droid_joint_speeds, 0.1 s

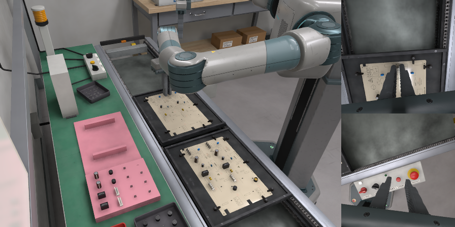R joints 93 52 -81 120 -83 99 -112, 516 -258 151, 0 0 -100, 2 -100 0, 36. L joints 84 22 -94 104 -97 85 25, 558 42 2, 0 0 -100, -84 -55 0, 9. Torso joints 618. Base. Camera 491 1034 662, 4 -79 -62, -100 -6 1

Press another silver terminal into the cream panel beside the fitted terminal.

[0.00, 0.00, 0.00, 0.00, 0.00, 0.00, 0.00, 0.72, 0.04, 0.01, 0.02, 0.02, 0.05, 0.03, 0.01, 0.84, 0.002, 0.000, 0.000, 0.00]
